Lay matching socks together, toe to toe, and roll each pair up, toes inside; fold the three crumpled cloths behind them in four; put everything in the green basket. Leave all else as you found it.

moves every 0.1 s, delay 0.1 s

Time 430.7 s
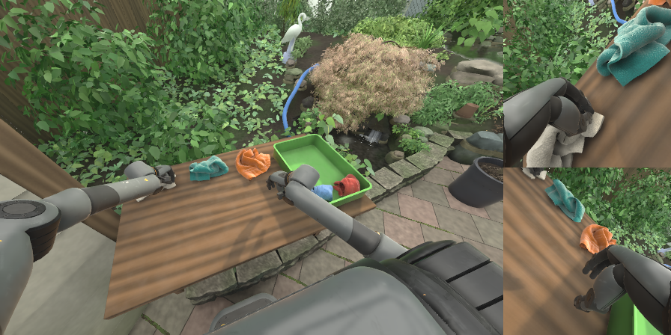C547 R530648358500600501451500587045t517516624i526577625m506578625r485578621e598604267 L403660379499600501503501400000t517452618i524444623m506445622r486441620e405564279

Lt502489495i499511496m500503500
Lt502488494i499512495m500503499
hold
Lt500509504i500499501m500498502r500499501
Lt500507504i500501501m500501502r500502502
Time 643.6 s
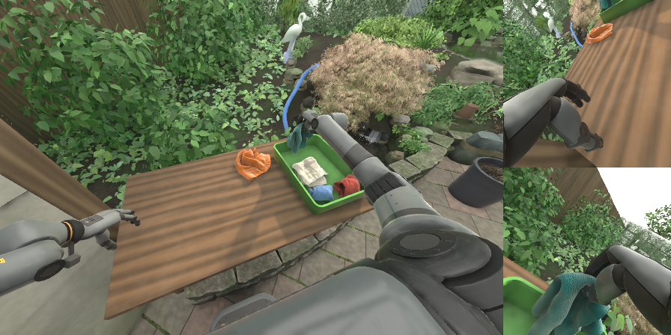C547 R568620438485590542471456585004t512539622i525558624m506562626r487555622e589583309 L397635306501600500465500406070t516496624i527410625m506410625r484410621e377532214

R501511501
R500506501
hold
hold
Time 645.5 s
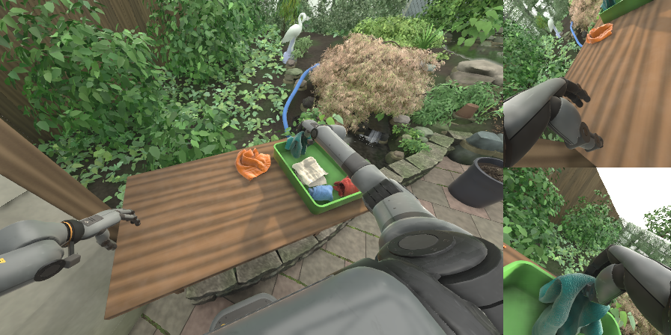C547 R569630435485589543471454584004t512539622i525558624m506562626r487555622e589587306 L397635306501600500465500406070t516496624i527410625m506410625r484410621e377532214

R503511490502500501500
R504511490502500501500
R504511489502500501500
R504510489502500501500
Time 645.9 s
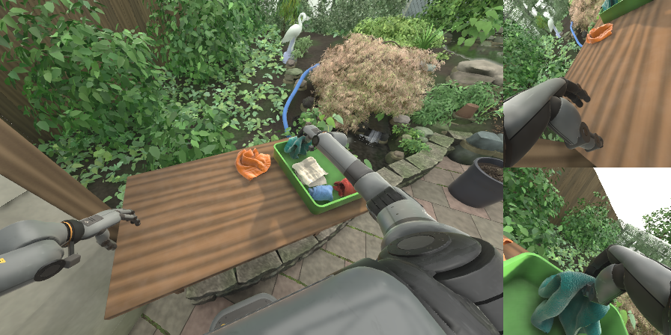C547 R571635431484588545471452583004t512539622i525558624m506562626r487555622e591589302 L397635306501600500465500406070t516496624i527410625m506410625r484410621e377532214

R503510490502500501500
R503510491
R503510491502500501500
R503510491
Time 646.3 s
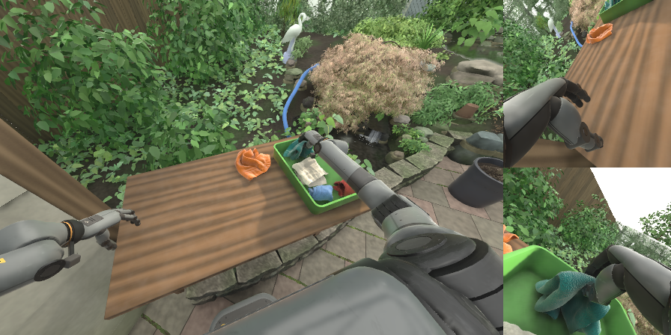C547 R572640427483587547472450582004t512540622i525558624m506562626r487555622e594592298 L397635306501600500465500406070t516496624i527410625m506410625r484410621e377532214

R503510491502500500500
R503510491502500501500
R503509492502500501500
R503507493
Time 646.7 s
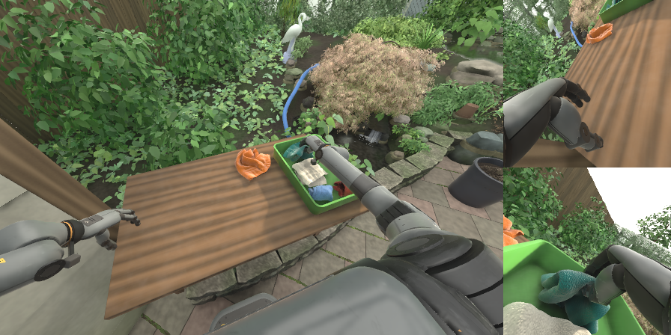C547 R574644423482585550472447580004t512540622i525558624m506562626r487555622e596593294 L397635306501600500465500406070t516496624i527410625m506410625r484410621e377532214

R502506495
R501503497501500500500
hold
hold
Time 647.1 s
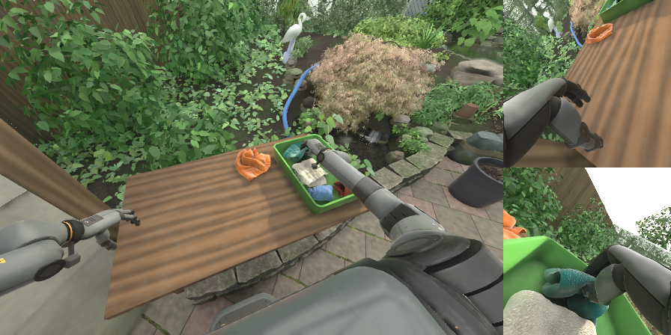C547 R575646421482584551472446579004t512540622i525558624m506562626r487555622e597593293 L397635306501600500465500406070t516496624i527410625m506410625r484410621e377532214

hold
R501500497
R503501493
R504501490501500501500
R505500490
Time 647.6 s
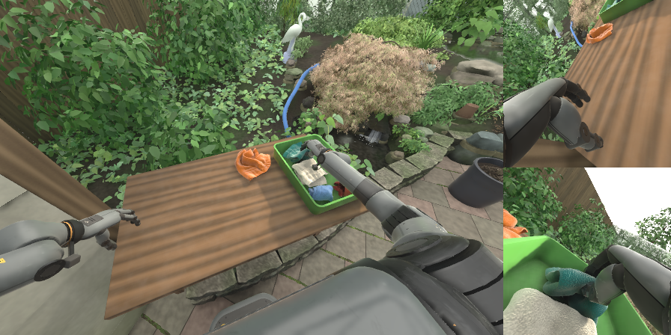C547 R575647419482584551472446579004t512540622i525558624m506562626r487555622e598593291 L397636306501600500465500406070t516496624i527410625m506410625r484410621e377532214

R504500489
R504500490501500500500
R503502491
R504503492501500501500
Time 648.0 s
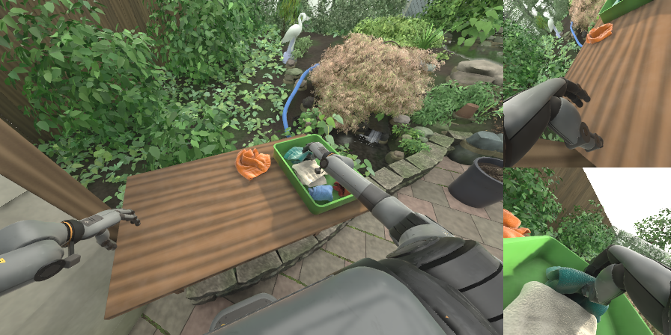C547 R577647415482583552472444578004t512540622i525558624m506562626r487555622e601594287 L397635306501600500465500406070t516496624i527410625m506410625r484410621e377532214

R504503493
R504504493
R503503494501501500500
R502503496
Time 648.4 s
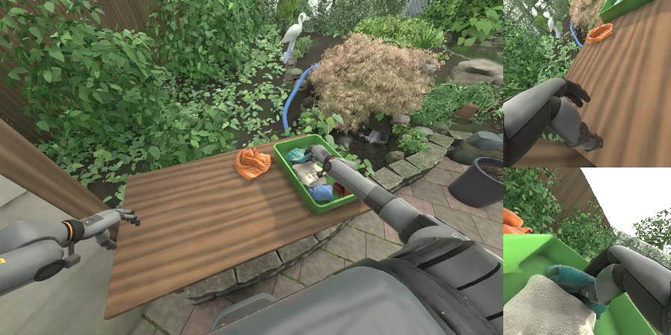C547 R579648412481582553473443578004t512540622i525558624m506562626r487555622e604591285 L397635306501600500465500406070t516496624i527410625m506410625r484410621e377532214

R501502497
hold
hold
hold
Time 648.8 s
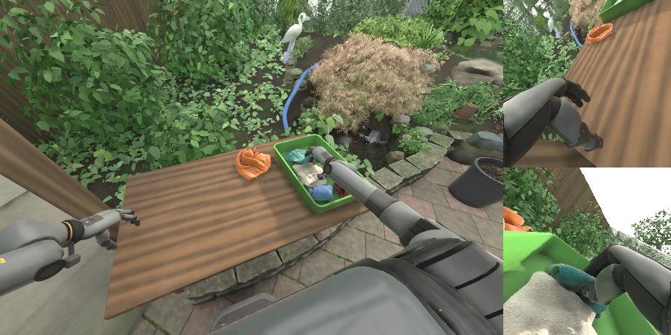C547 R579649410482582554473443578004t512540622i525558624m506562626r487555622e604593283 L397635306501600500465500406070t516496624i527410625m506410625r484410621e377532214

hold
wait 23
R498496501499499500500
R499492502497499499500
R499488502496500499500e490515495
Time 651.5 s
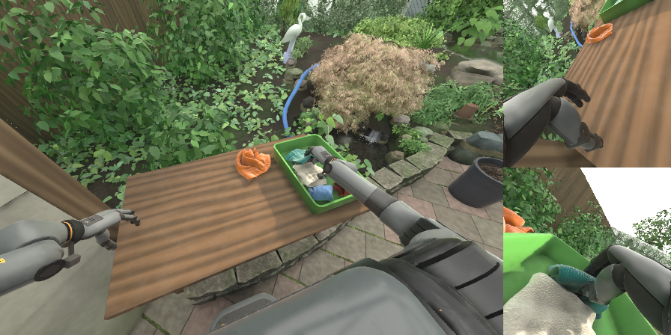C547 R579648411481583553472444578003t513540622i525558624m506562626r487555622e604592283 L397635306501600500465500406070t516496624i527410625m506410625r484410621e377532214

R500487501495501499500e490515495
R500485502495501498500e494507500
R500484502494500497500e498501503
R500484502493500497500
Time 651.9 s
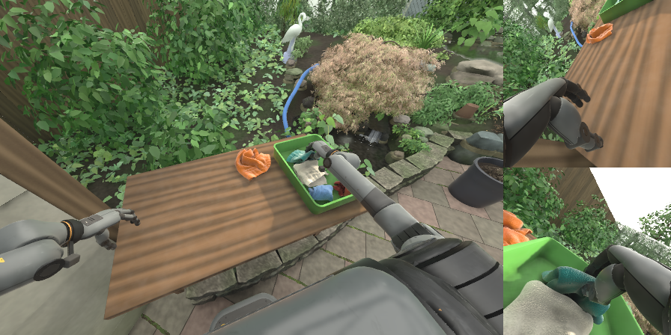C547 R579642411484587546472451582003t513540622i525558624m506562626r487555622e601597282 L397635306501600500465500406070t516496624i527410625m506410625r484410621e377532214

R500484502493500498500
R499485501493500498500
R499485500493500497500i499486495
R500484500493500497500
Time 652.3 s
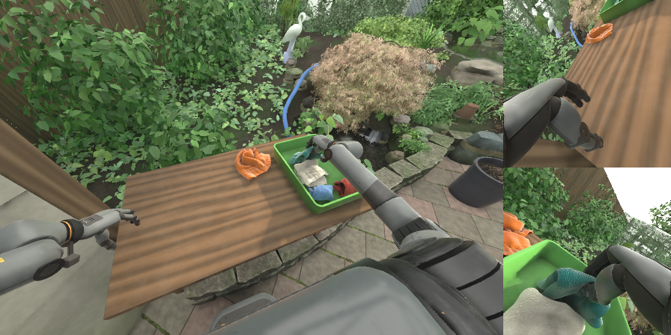C547 R579635411487592537470461587003t513540622i525558624m506561626r487554622e601595285 L397635306501600500465500406070t516496624i527410625m506410625r484410621e377532214

R499484500492500497500
R499485500491500497500
R499485500491500497500
R499486499491500497500
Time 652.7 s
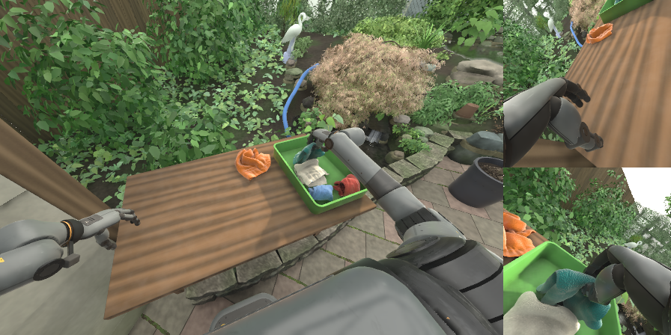C547 R578629411491596525468474591003t513540622i524558624m506561625r487554622e603590289 L397635306501600500465500406070t516496624i527410625m506410625r484410621e377532214

R499486499492500497500
R500486499492500497500
R500487499492500497500m500489496
R500488498492500497500
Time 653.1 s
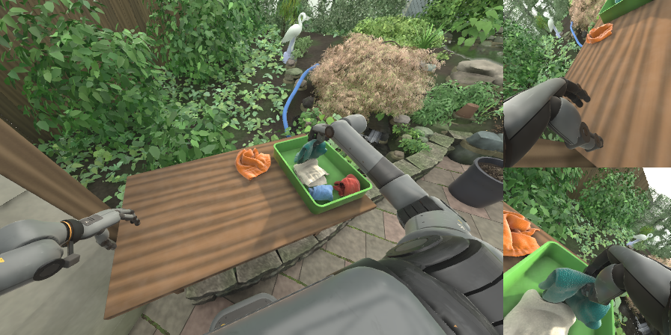C547 R578623410495599513468486594003t513539622i524558624m506561625r487554622e603585293 L397635306501600500465500406070t516496624i527410625m506410625r484410621e377532214

R500488498492500497500
R501488498492500497500r500498499
R501489498492500498500
R501491498494500498500
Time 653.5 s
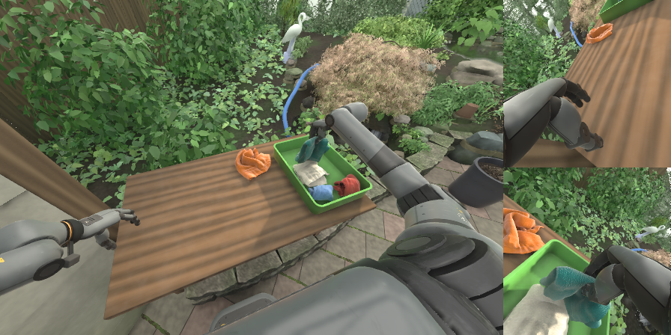C547 R579618409500600501467499594003t513539622i524558624m506560625r487553621e603580298 L397635306501600500465500406070t516496624i527410625m506410625r484410621e377532214

R500493498495500498500
R500496499
hold
hold
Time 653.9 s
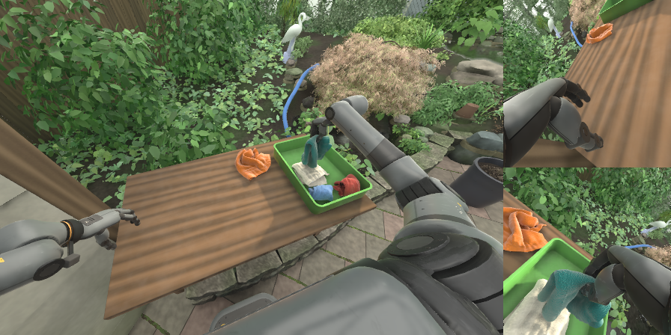C547 R579616408501600495467505594003t513539622i524557624m506560625r487553621e602578301 L397635306501600500465500406070t516496624i527410625m506410625r484410621e377532214

hold
hold
L500499500
Re501504501 Le501502498
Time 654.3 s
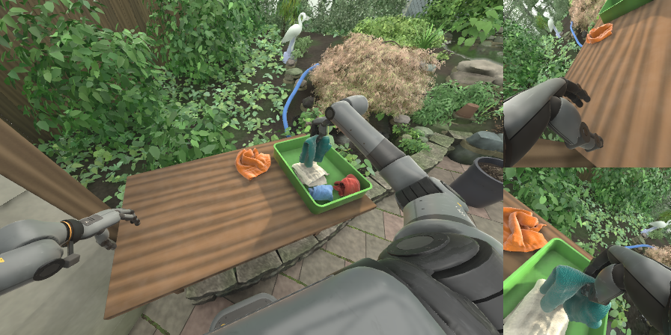C547 R579616409501600495467505594003t513539622i524557624m506560625r487553621e602578301 L397635306501600500465500406070t516496624i527410625m506410625r484410621e377532214

R500499499e501507502 Le502505495
Re502509502 Le502508493
Re502509503 Le503509492
Re501511503 Le503511491
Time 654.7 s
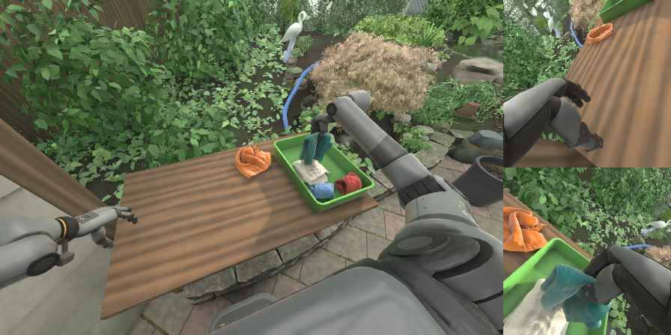C547 R579611408501600495467505594003t513539622i524557624m506560625r487553621e603575301 L397630306501600500465500406070t516496624i527410625m506410625r484410621e377529212

Re501511503 Le503512491
Re501511504 Le503512492
Re501511504 Le504513491
Re501512504 Le504515491
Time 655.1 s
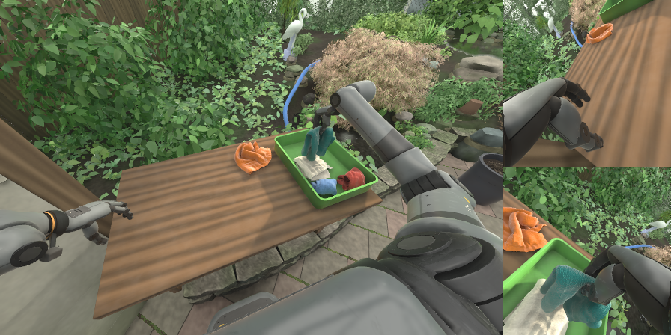C547 R579603408501600495467505594003t513539622i524557624m506560625r487553621e603572302 L397622306501600500465500406070t516496624i527410625m506410625r484410621e379526209

Re500513504 L500500499e504516490
Re500512504 Le503516492
R500500500e500509504 Le503513494
Re500507503 Le502510496
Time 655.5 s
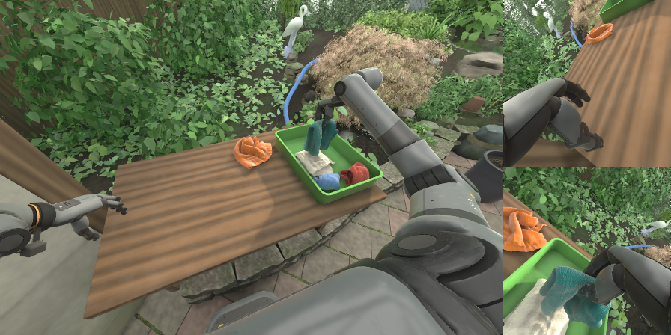C547 R579594408501600495467505594003t513539622i524557624m506560625r487553621e604569304 L397613306500600500465500406070t516496624i527410625m506410625r484410621e380524205

hold
Re499503501 L501501500e500505499
hold
L500501499
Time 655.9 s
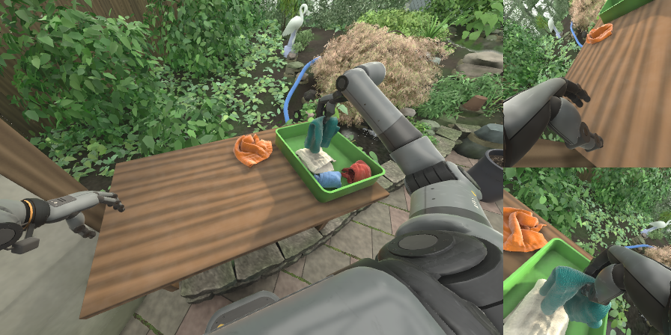C547 R579591408501600495467505594003t513539622i524557624m506560625r487553621e604568305 L397610306501600500465500406070t516496624i527410625m506410625r484410621e381524203

hold
hold
hold
R500504499
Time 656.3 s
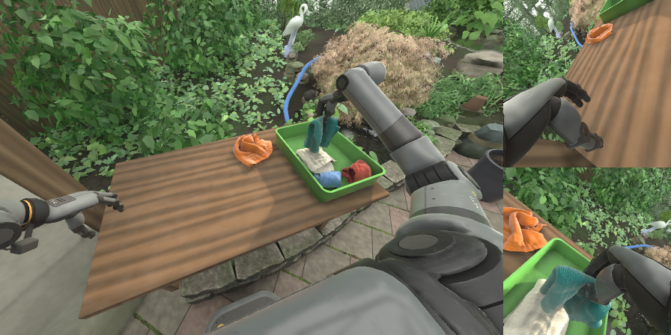C547 R579591408501600495467505594003t513539622i524557624m506560625r487553621e604568305 L397610306501600500465500406070t516496624i527410625m506410625r484410621e381524203

R500508498
R500511497
R500512497
R500513497
